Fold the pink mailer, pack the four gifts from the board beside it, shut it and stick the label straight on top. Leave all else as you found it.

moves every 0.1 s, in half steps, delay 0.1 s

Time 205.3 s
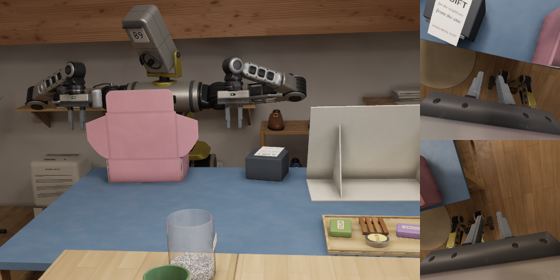C514 R367604717496598482401499516030e320581770 L515604694499598482401501515030e576577734

R500502500503500501500
hold
hold
hold
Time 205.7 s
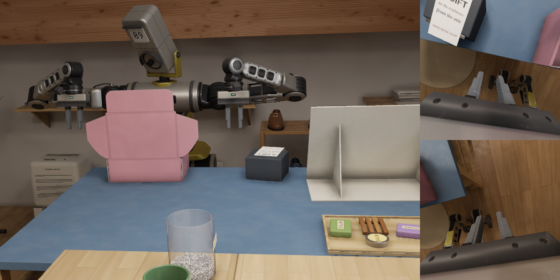C514 R367604717496599483401499516030e320581770 L516604694499599483401502515030e576577734

L502498499
hold
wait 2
B500500498
B500500491
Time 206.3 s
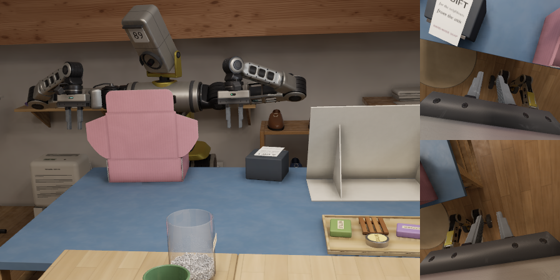C514 R367604718496599483401499516030e320581770 L516604694499599483401502515030e576577734

B499500479
L499500498 B498500465
R498500501 B498500453
B498500444
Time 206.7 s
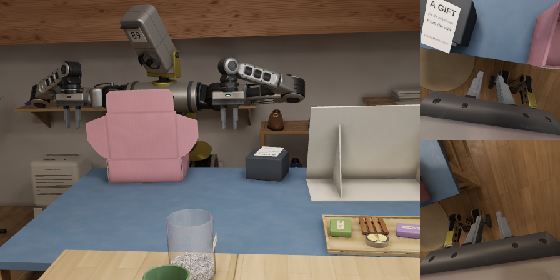C514 R362604727494599484403499526030e320581783 L508604688497598483403502524030e571577723

B498500436
L498500501 B497500430
R499500503500502500500 B497500426
B497500424
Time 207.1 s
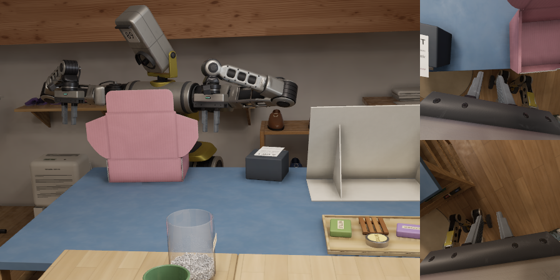C514 R354604747491599485411499546030e325581811 L489604680494599484410502544030e558577700

B497501425
B497501428
B497500433
R499500498 B498500440
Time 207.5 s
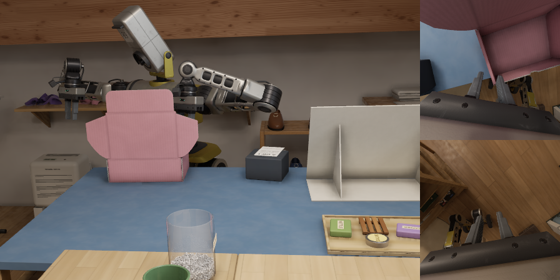C514 R351604771488598488423499564030e337581839 L468604675491599486422502562030e540577679

B498500449
B499500459
R502500499 B499500471
B499500484
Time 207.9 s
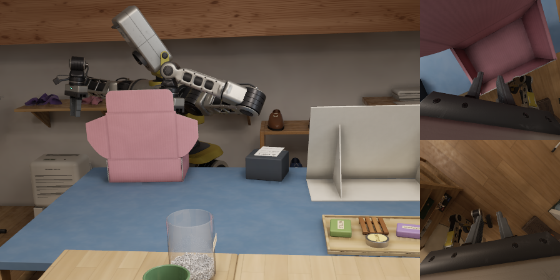C514 R351604784487598489432499573030e346581854 L455604674489599487431502572030e527577670

R501500497500498500500 L504500498
B500500499
L500500500 B500500498
B500500495
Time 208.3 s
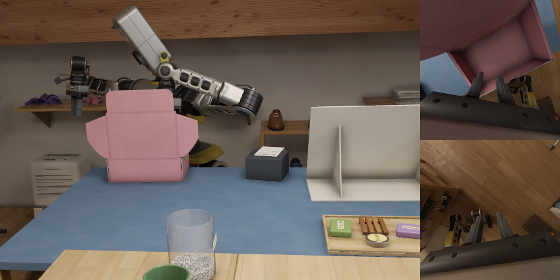C514 R351604785486598489432499574030e347581855 L454604674489599487431502573030e526577669

B500500493
B500500492
B500500490
B499500489
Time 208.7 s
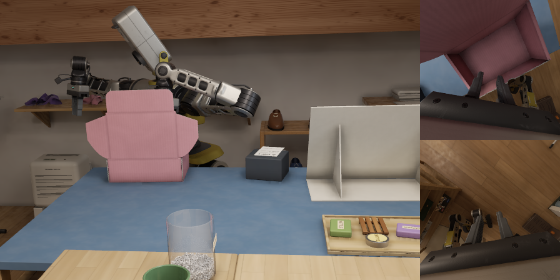C514 R351604787486598490434499575030e349581858 L451604674488598487433502574030e523577667

B499500488
B499500487
B500500485
B500500484
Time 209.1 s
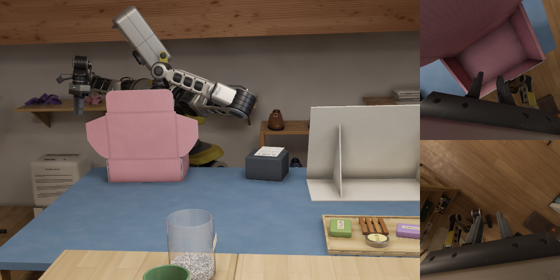C514 R352604792486598490437499578030e352581862 L447604675488599488436502577030e519577665

B499500484
B499500484
B499500483
B500500482
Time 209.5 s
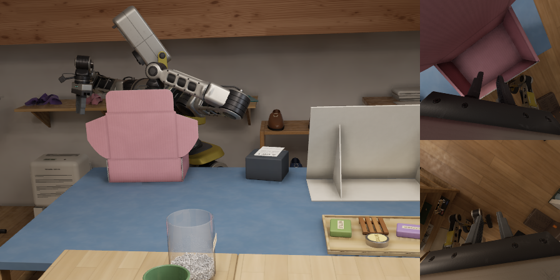C514 R353604797485598491441499581030e357581867 L443604675487599488440502580030e513577662

B500500482
B499500483
B499500483
B499500483
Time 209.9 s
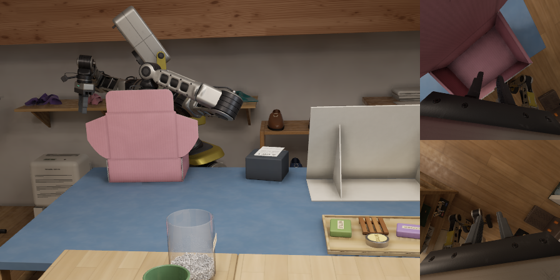C514 R355604802485598492446499584030e362581872 L437604676487599489445502583030e507577659

B499500483
B499500484
B500500486
B500500487
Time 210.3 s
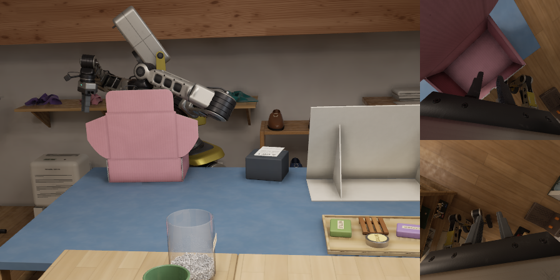C514 R356604807484598492450499586030e367581877 L433604677486599490449502586030e502577657

B500500488
B499500488
B499500490
B500500492
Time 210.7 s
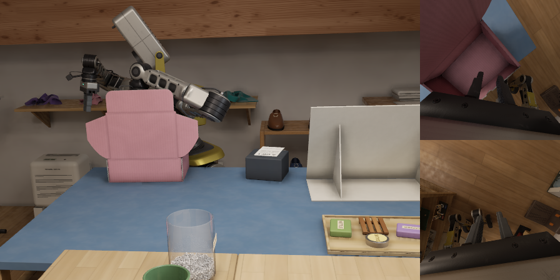C514 R357604811484598493453499588030e370581880 L429604678486599490452502588030e498577655

B500500493
B500500495
B500500497
hold
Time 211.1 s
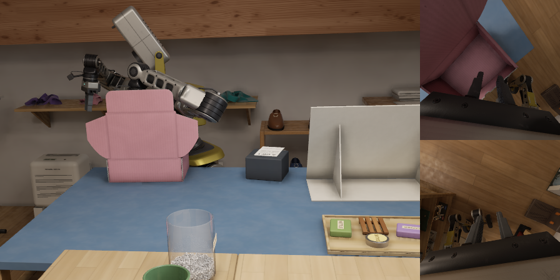C514 R358604812484598493454499589030e372581881 L428604679486598491453502588030e496577654

B500500499
hold
B500500498
hold
B500500498
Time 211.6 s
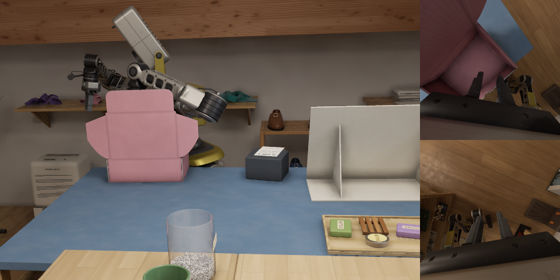C514 R358604813484598493455499589030e372581882 L427604679486599491453502589030e495577654

B500500497
B499500496
B499500496
B500500495
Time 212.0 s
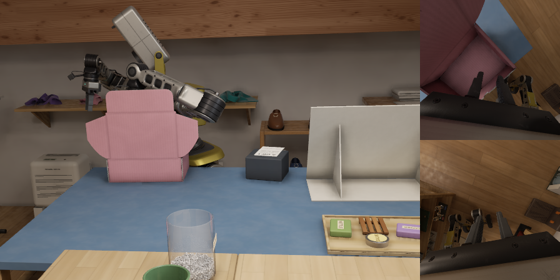C514 R359605814484598493455499589030e374581882 L427604679485599491454502589030e494577654

B500500495
B500500494
B500500494
B500500493
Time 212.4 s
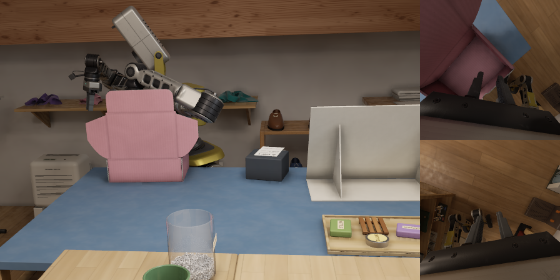C514 R359604815484598494457499590030e375581884 L425604679485598491456502590030e492577653

B500500493
B499500493
B499500493
B500500492
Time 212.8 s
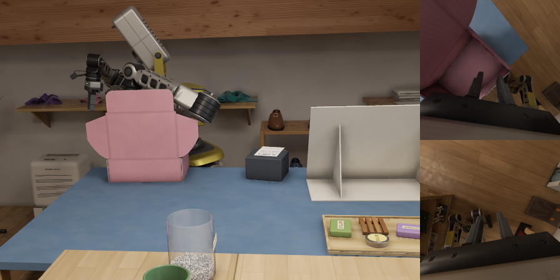C514 R360605817484598494459499591030e378581886 L423604680485599491458502591030e489577653

B500500491
B500500491
B500500492
B500500492
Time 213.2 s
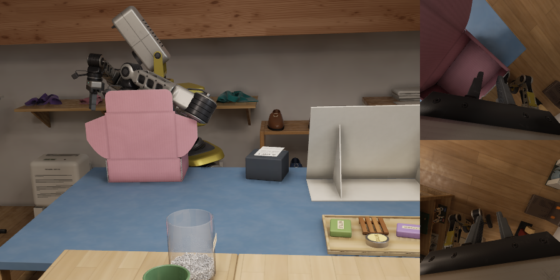C514 R361604820484598494461499592030e381581888 L421604681485598492460502592030e486577652

B499500491
B499500491
B500500491
B500500491
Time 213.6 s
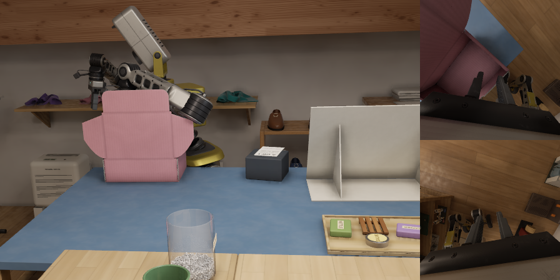C514 R363604822483598495464499593030e384581890 L418604682485598492462502593030e483577651

B500500491
B499500491
B499500491
B500500492
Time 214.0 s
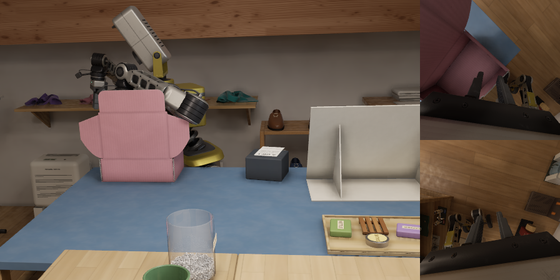C514 R364605825483598495466499594030e387581892 L416604683485599492465502594030e480577650

B500500492
B500500492
B500500492
B500500493
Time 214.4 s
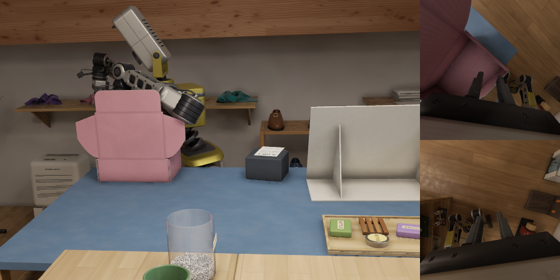C514 R365604827483598496468499595030e390581893 L413604684484598493467502594030e476577650

B499500493
B499500493
B500500494
B500500495
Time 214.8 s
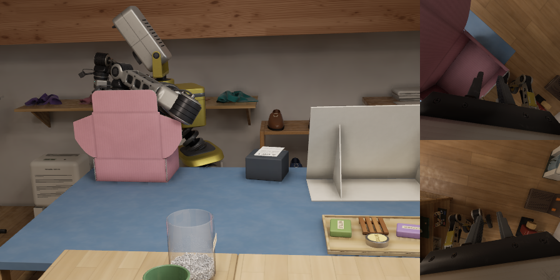C514 R366604829483598496470499596030e392581894 L412604685484598493469502595030e474577649

B500500495
B500500495
B500500495
B500500496
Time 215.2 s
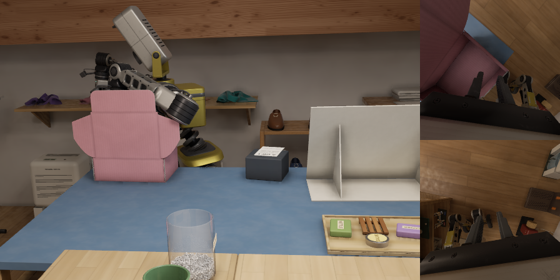C514 R367605830483598496472499596030e394581895 L410604686484598493471502596030e472577649

B500500497
hold
B500500498
hold
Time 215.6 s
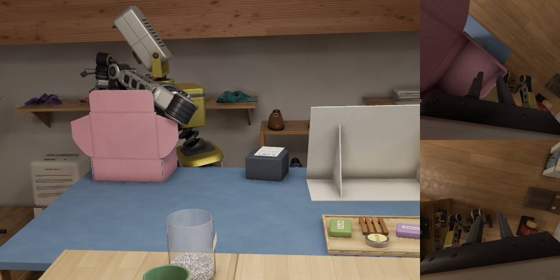C514 R368605831483598496473499596030e395581896 L410604686484598493471502596030e471577649

hold
B500500499
B500500497
B499500495
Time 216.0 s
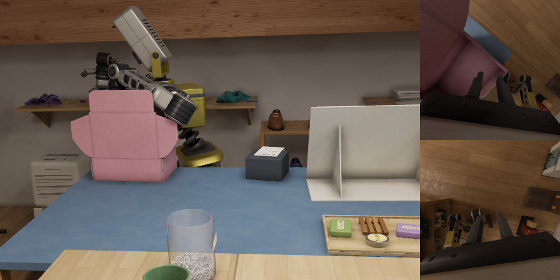C514 R368605832483598496473499596030e396581896 L409604686484598494472502596030e471577649

B499500492
B500500490
B500500488
B499500486
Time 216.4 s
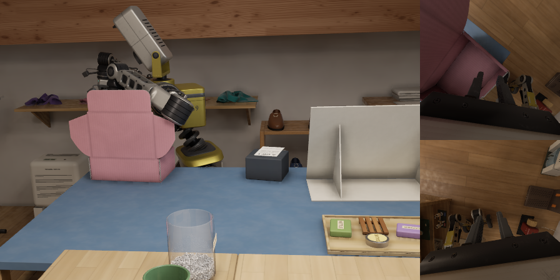C514 R369605834483598497476499597030e399581898 L407604688484598494474502597030e467577649

B499500485
B500500484
B500500483
B499500483
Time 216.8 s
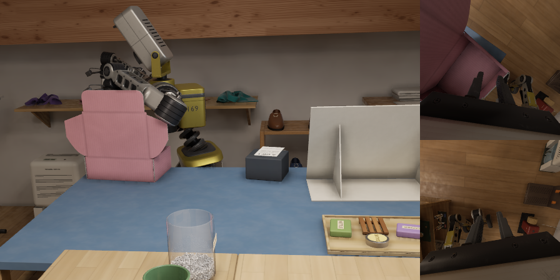C514 R372605838483598498480499598030e405581900 L403604690484598495479502598030e461577648

B499500484
B499500485
B500500486
B500500487
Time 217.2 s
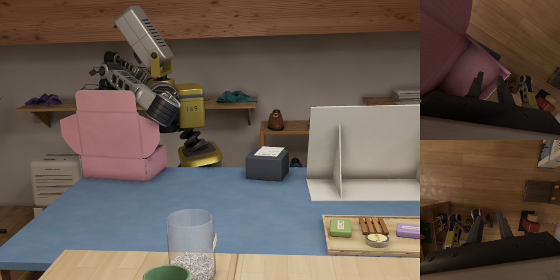C514 R375605842483598498485499599030e411581903 L399604693483598496484502599030e455577648

B500500489
B499500491
B499500494
B500500497
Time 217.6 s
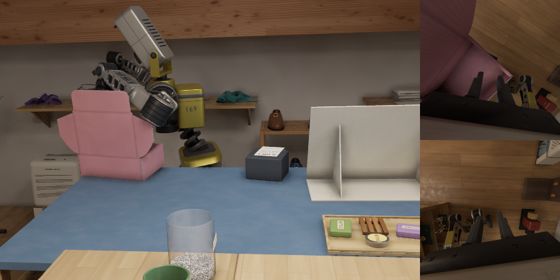C514 R378604844483598499488499599030e415581904 L397604695483598496487502599030e452577648

B500500498
B500500495
B500500491
B500500490
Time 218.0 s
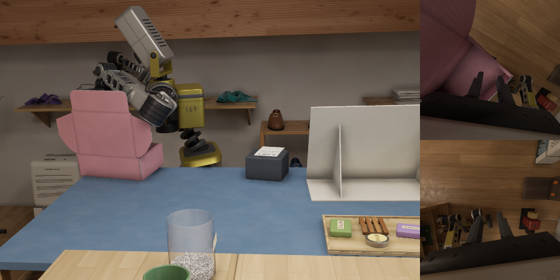C514 R379604845483598499489499599030e417581905 L396604695483598496488502599030e450577648

B499500492
B498500498
B491500508
B480500519
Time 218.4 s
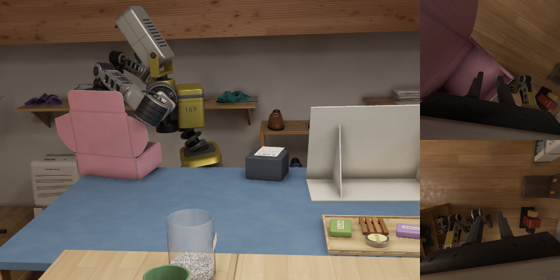C514 R380605846483599500491499600030e419581905 L395604696483599497489502599030e450577649

B467499528
R502498499 L504500500 B456498537
B448498545
B442498551
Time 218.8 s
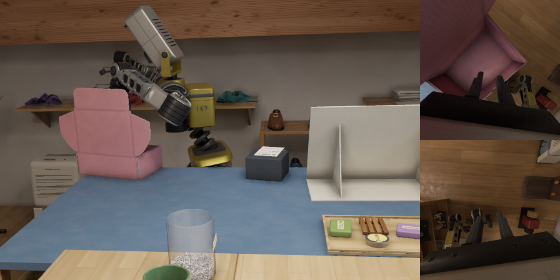C514 R389604841483599498481499598030e423581903 L418604693484599495480502598030e482577651

L502500499 B437497555
B435496557
B436496556
B439497554
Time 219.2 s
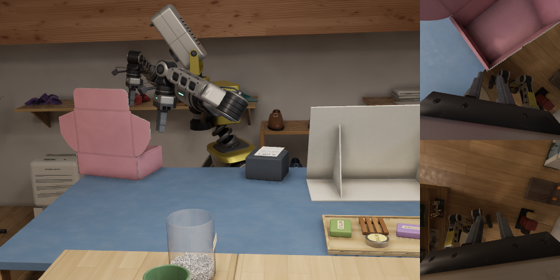C514 R407604834483598495465499594030e430581900 L460604693484598492464502593030e531578663

B444498550
B451498543
B459498535
B470499526
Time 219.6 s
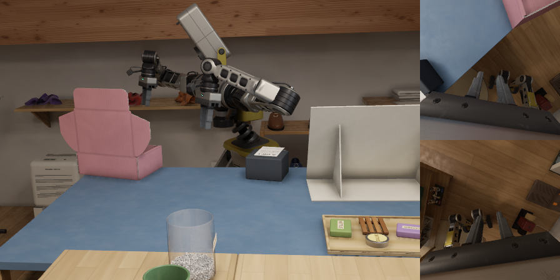C514 R423604830484598493452499588030e436581899 L496604698485598490451501587030e567578677

L497500499 B482500517
R498502501 B494500508
R498502501 B508500508
B522500519
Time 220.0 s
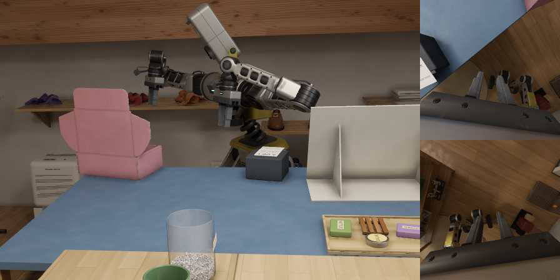C514 R427604830484598492448499586030e435581898 L506604701486598489447502585030e575577681

B535501533
R498500496 B545502544
B553503553
B559503558
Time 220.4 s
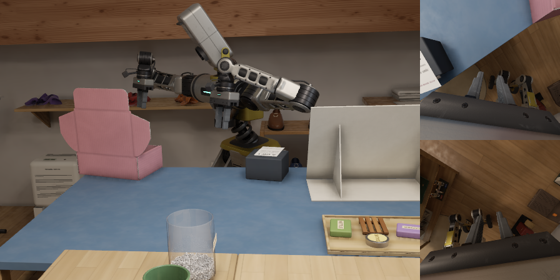C514 R411604810485598490439499580030e409581876 L503604690487598488439502579030e574577677

R499500498 B561503560
B560504559
L503500501 B555503555
B547502547
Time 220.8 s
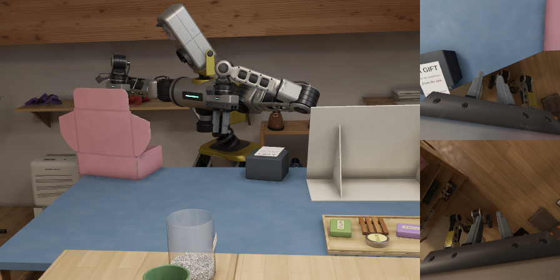C514 R390604773488599488426499568030e376581838 L502604672490599486425502567030e575578673

B537501536
B525501524
L500500500 B511501512
R502500504
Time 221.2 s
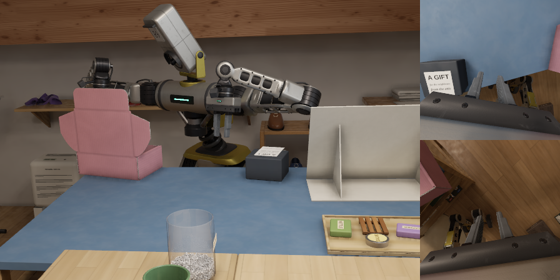C514 R382604752489599487420499560030e364581819 L503604662491599485419502559030e575578671

L499498503
hold
hold
hold
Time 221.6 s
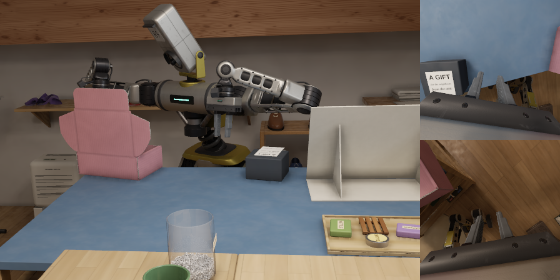C514 R382604752489599487420499560030e365581820 L504604663491599485419502559030e575577671

L451500510496496502500
L402502520493490504500
L380502524491488505500
L381502524492488506500e391414455
